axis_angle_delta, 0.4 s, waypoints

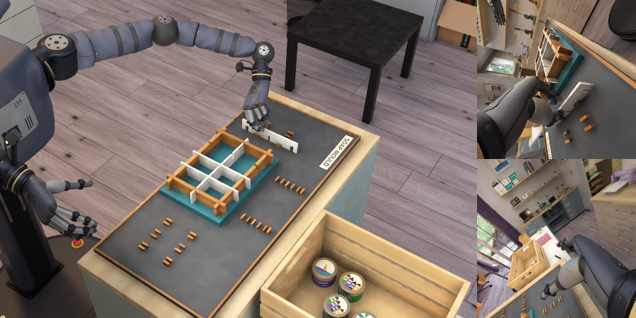R 516 -139 325, 63 66 -41, 71 -71 -6, 96, tips 15 -12 123, 21 106 124, 4 106 125, -13 107 122, -28 104 102. L 558 532 63, 49 -10 -87, 9 99 -6, 16, tips 14 -31 124, 23 -62 125, 6 -63 125, -10 -40 66, -21 -40 59. Camera 1234 -667 1273, -38 60 -70, 85 53 -1

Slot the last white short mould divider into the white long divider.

right position: 0.0 0.0 0.0
left position: 0.0 0.1 -2.2; rotation: 0.81 -0.56 0.18 0.5; gripper: 0.7; thumb: 0.1 -0.4 0.0; index: 0.0 0.5 0.0; middle: 0.0 0.4 0.0; ring: 0.0 0.0 -0.1; little: 0.0 0.0 0.0
